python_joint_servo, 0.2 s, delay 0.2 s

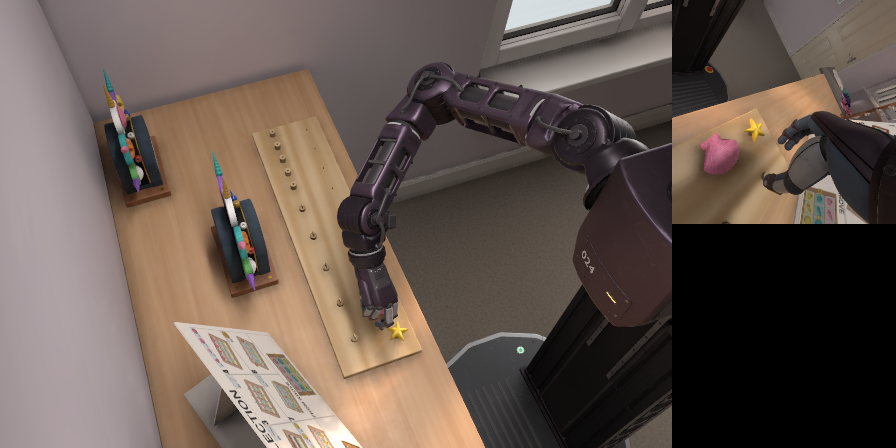R joints 40 63 -66 107 -85 52 99, 390 -182 87, 23 3 -97, -25 97 -3, 42, tips 13 12 105, 20 66 105, 5 66 105, -8 34 55, -17 33 50. Torso joints 711. Base. Camera 639 297 1215, -18 -51 -84, -94 34 0
arm.servo_j([0.698, 1.103, -1.154, 1.866, -1.475, 0.901, 1.720])
arm.gripper.move(0.042)
arm.move_thumb(0.013, 0.012, 0.105)
arm.move_index(0.020, 0.066, 0.105)
arm.move_middle(0.005, 0.066, 0.105)
arm.move_ring(-0.008, 0.034, 0.055)
arm.move_little(-0.017, 0.033, 0.050)
torso.move(0.711)
base.move(0.000, 0.000, 0.000)

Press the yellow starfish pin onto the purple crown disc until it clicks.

arm.servo_j([0.702, 1.024, -1.201, 1.882, -1.466, 0.987, 1.917])
arm.move_middle(0.005, 0.067, 0.105)
arm.move_little(-0.017, 0.032, 0.050)
